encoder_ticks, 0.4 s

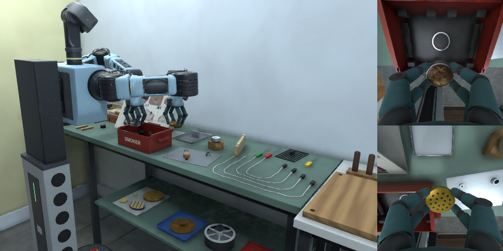R joints 95 52 -94 109 -87 89 -35, 457 -200 132, -1 0 -100, 4 -100 0, 35, tips 20 -25 130, 19 27 130, -19 29 131, -19 -28 131. L joints 109 6 -102 110 -76 75 13, 316 -65 136, 0 0 -100, 5 -100 0, 34, tips 19 25 131, 19 -26 131, -19 -24 131, -19 24 131. Torso joints 710. Base. Camera -571 -1203 502, 72 64 -26, 67 -75 1
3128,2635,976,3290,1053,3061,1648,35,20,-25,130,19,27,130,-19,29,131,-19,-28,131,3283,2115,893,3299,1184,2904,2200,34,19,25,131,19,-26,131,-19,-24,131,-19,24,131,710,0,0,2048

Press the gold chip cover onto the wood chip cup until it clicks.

3123,2630,974,3268,1053,3057,1632,20,18,-1,121,22,-14,109,-16,-15,108,-16,15,108,3276,2110,890,3279,1185,2906,2184,20,18,9,126,21,-1,122,-17,-1,122,-17,0,122,710,31,0,2048
